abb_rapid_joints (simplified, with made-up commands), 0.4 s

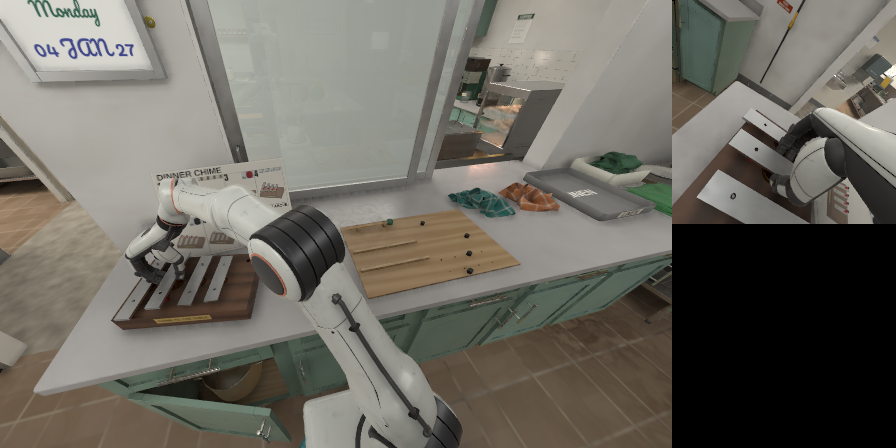R joints -39 33 73 17 59 -75, 542 537 1016, -1 0 -100, 12 99 0, 31, tips 21 40 176, 33 92 178, 9 92 178, -15 61 79, -31 59 72. Torso joints 486. Base. Camera 25 140 1563, 75 -17 -64, -21 -98 0
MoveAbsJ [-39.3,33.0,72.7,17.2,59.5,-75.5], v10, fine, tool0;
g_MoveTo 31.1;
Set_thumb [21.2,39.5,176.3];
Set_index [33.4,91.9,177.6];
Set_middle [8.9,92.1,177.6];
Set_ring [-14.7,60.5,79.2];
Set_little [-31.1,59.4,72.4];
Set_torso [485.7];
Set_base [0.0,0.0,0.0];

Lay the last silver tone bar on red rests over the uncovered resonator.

MoveAbsJ [-39.3,33.4,73.3,18.0,58.6,-75.9], v30, fine, tool0;
g_MoveTo 16.5;
Set_thumb [25.4,76.5,163.3];
Set_index [31.2,73.1,171.6];
Set_middle [8.0,74.6,170.6];
Set_ring [-14.3,60.4,79.2];
Set_little [-30.1,59.1,73.3];
